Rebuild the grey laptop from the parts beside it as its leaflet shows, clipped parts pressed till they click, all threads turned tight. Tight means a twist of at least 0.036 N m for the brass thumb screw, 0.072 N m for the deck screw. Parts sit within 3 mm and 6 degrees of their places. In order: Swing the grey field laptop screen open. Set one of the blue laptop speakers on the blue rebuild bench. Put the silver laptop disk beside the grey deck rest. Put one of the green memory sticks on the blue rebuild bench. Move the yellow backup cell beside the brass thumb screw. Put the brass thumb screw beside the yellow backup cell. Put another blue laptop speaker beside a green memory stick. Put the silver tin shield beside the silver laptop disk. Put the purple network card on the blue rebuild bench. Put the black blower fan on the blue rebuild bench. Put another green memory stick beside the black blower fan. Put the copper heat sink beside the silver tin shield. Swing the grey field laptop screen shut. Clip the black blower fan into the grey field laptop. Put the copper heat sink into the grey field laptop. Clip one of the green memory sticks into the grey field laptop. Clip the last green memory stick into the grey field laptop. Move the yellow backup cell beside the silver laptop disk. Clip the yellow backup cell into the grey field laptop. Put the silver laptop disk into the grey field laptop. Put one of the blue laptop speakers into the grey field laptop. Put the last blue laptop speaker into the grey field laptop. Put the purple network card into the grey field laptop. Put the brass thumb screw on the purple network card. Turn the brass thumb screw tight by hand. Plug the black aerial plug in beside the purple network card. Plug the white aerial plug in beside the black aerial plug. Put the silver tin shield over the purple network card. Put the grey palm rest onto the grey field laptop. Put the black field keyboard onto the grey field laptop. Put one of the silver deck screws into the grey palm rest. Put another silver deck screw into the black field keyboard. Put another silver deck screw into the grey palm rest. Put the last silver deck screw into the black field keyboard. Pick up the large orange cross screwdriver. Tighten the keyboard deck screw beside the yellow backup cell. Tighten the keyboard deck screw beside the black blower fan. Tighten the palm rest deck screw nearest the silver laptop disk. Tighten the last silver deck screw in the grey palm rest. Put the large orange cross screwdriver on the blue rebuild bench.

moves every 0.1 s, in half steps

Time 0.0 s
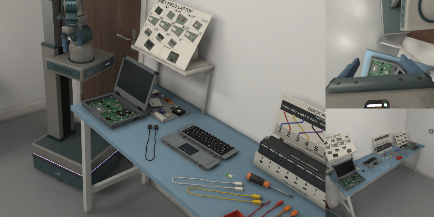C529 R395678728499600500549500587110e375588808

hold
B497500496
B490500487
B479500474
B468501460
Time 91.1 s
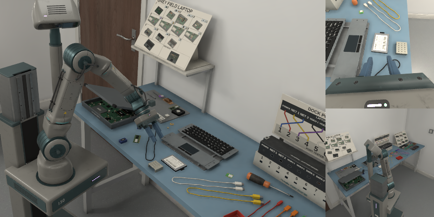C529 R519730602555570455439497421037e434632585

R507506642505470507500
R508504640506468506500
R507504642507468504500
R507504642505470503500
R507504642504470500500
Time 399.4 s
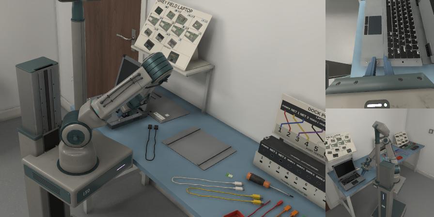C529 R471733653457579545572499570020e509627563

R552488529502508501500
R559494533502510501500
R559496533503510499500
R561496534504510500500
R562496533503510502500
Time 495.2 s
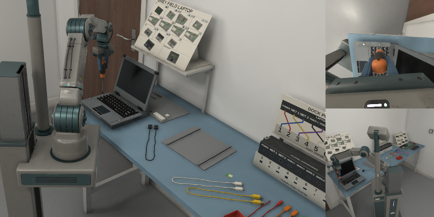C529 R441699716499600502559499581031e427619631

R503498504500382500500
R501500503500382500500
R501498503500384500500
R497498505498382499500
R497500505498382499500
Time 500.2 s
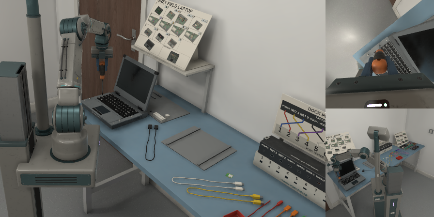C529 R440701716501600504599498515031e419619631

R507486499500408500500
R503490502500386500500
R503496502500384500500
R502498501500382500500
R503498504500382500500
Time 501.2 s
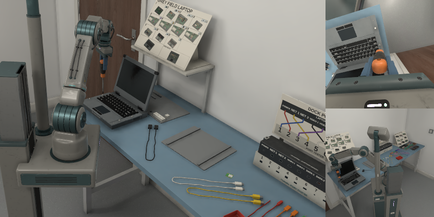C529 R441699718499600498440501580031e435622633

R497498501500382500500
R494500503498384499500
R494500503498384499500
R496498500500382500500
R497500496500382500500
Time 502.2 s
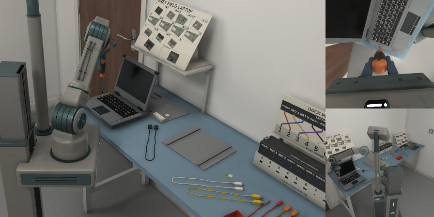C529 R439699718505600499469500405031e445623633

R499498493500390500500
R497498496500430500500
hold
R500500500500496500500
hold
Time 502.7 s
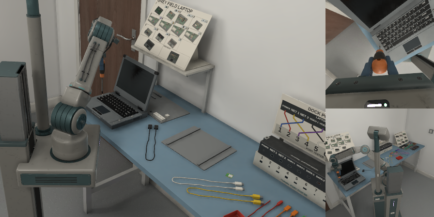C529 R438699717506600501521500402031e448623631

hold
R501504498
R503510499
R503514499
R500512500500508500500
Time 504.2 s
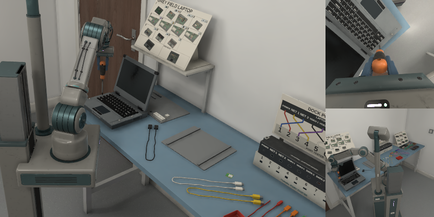C529 R440701718500600495400501509031e439624635

R508504498504622497500
R507506499502620497500
R506506497502620497500
R505506498500620496500
R505506496500620496500
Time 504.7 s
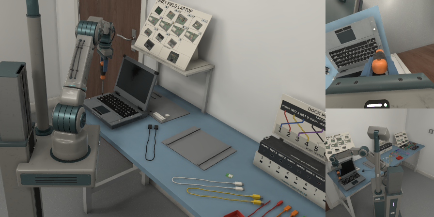C529 R441701718496600498463500593031e434622633

R503506495500620496500
R500506496500620496500e459490491
R502506497499620497500
R500506496499620497500
R497506496499622497500
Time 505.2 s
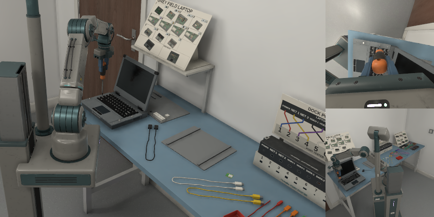C529 R441701716497600503566500576031e426619631

R497506496499622497500
R497506498499612497500
R497500498499570497500
R498492499499520497500
R504488500498458499500
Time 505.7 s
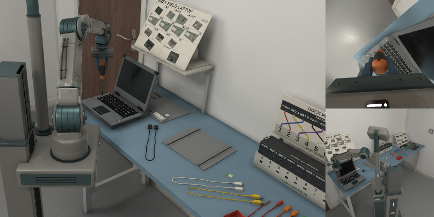C529 R440701716502600504599498512031e419619631

R506486501498408499500
R506492501500386500500
R502496501500384500500
R503496502500382500500
R503498504500382500500
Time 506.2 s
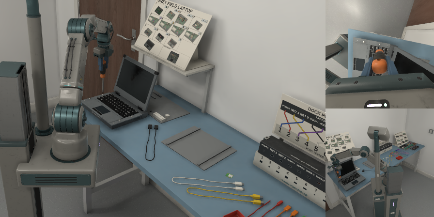C529 R441699716499600502546499589031e427619631

R503500506499382502500
R504500505499382502500e522512510
R501500503500382500500
R498498503500382500500
R498498503500382500500
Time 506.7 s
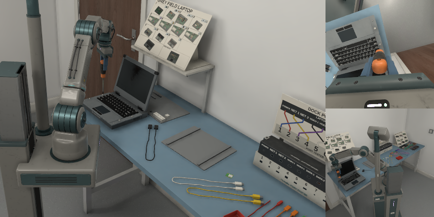C529 R441699718498600498443501582031e434621633

R498500503500382500500
R493500501501382498500
R494498499501382498500
R495498502498382499500
R495500502498384499500
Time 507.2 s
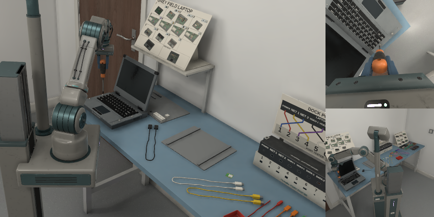C529 R440699718502600496401501487031e439623634

R497500498500384500500
R496498495500382500500
R497498494500382500500
R496500495500382500500
R498500495500382500500
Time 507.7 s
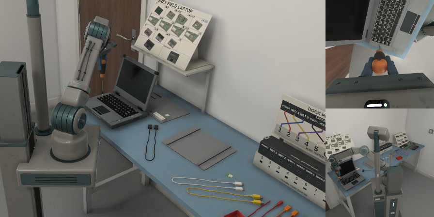C529 R439699718505600498465500406031e444623633

R501498494500390500500
R500498496500430500500
R501500498500474500500
hold
R500500500
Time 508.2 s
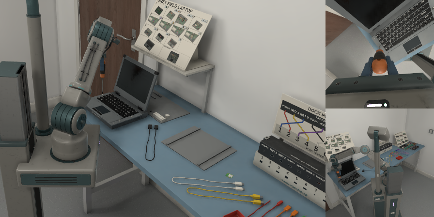C529 R439699717505600501518500402031e448623631

hold
R498504499
R496510500
R498512499
R500512500500508500500
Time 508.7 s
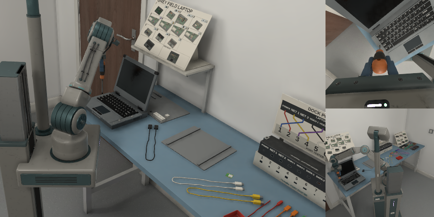C529 R439701717505600500517500401031e448623632

R501508503500548500500
R500504504500592500500
R502504505500614500500
R501504503503620499500
R503504504503620499500
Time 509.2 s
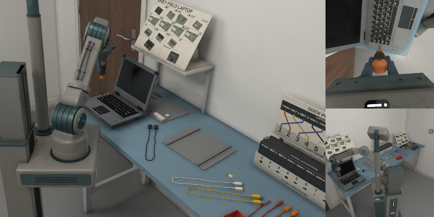C529 R439702718504600497435501424031e443624634

R503504504503620499500
R507504504502620501500
R505504503503620499500
R506504501503620499500
R506504501501620498500
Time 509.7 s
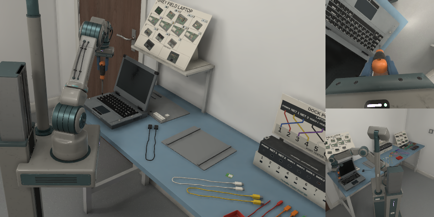C529 R440702718500600496403501523031e438623634

R505504498503620499500
R505504498501620498500
R502504497502620497500
R504504497501622498500
R502506497501622498500
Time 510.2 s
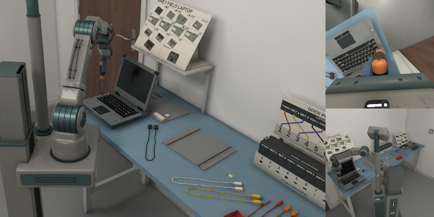C529 R441702717497600500477500597031e433621633

R502506497501620498500e463492493
R500506496501620498500
R498506495501620498500
R500506496500620500500
R497506496500620500500
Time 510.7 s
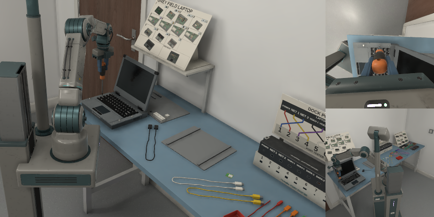C529 R440701716499600504576498565031e424619631

R496506500498620499500
R496506500498612499500
R497500498500572500500
R499492497500522500500
R500488500498462499500
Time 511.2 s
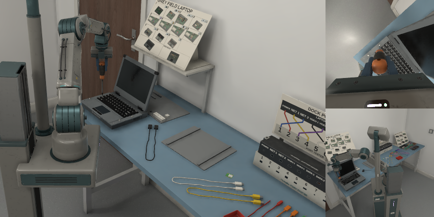C529 R440701716502600504599497511031e418619631

R503486499498414499500
R507492499500394500500
R504494500500392500500
R503498502500392500500
R503498502500392500500
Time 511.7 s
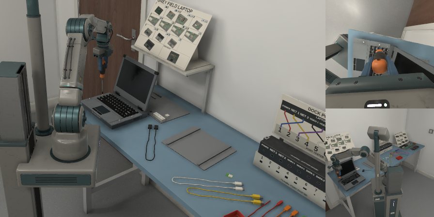C529 R441699716499600503547498588031e425618630

R503500504498392499500
R502498505498390499500
R501500503500390500500
R501498503500392500500e517508507
R498498503498392499500
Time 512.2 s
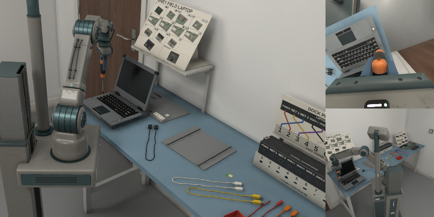C529 R441699717499600499451500587031e432620632

R497500505498390499500
R499500502500390500500
R499498502500392500500
R494500503498392499500
R496500503498398499500
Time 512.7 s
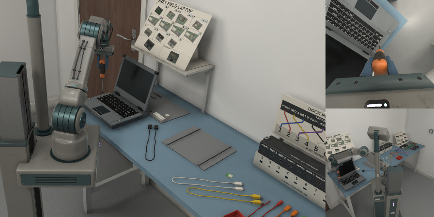C529 R440699719501600496400501505031e437623634

R498500499500436500500
R500498496502476501500
hold
hold
R499504497
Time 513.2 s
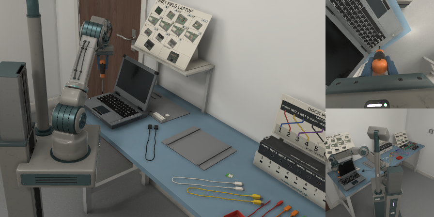C529 R440699718502600497401501485031e438623634

R497510496
R499512497
R499512497500502500500
R501508498500514500500
R502504501500530500500
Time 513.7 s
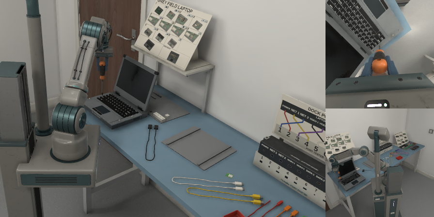C529 R440702718501600497400501492031e438623634

R502504501500540500500
R498504499501544498500
R498504499501546498500
R503506499500546500500
R503506499500548500500
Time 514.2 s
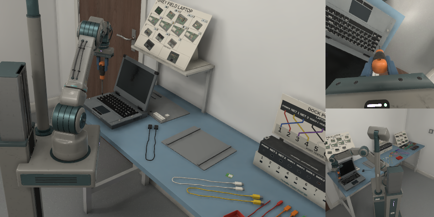C529 R440702718500600497405501532031e436622634

R503506499500548500500
R498506499499548497500
R502506501498544499500
R503506499500534500500
R503506499500524500500
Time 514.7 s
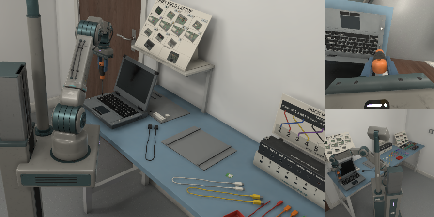C529 R440702718499600498423500563031e435622633

R502500501500492500500
hold
hold
R498500499501500498500
hold
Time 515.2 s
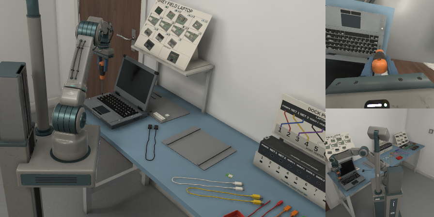C529 R440702718499600497419501559031e435622634

R500498500
R500494500
R500484500500496500500
R495474497501488498500
R492470493500472500500
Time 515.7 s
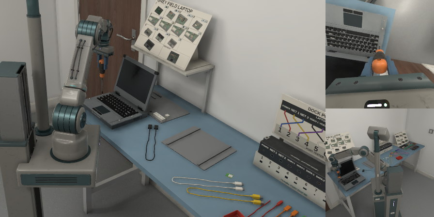C529 R439698717500600498416501554031e435621633

R483474486500450500500
R480482479500428500500
R474492474500410500500
R472498473500400500500
R470500476498398499500
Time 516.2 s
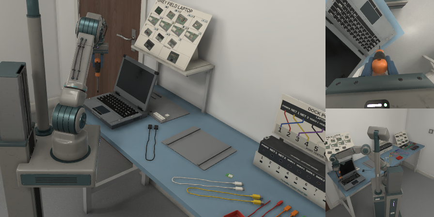C529 R433695712502600497402501481031e436617628

R470498476498398499500
R472498477497398501500
R473500478497398501500
R473500475500400500500
R473502478500410500500
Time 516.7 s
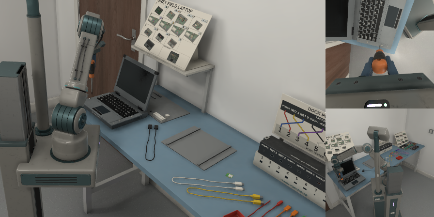C529 R425695706505600498457500410031e438614624

R481508480500428500500
R486514488500450500500
R495512493500474500500
R497508496
hold
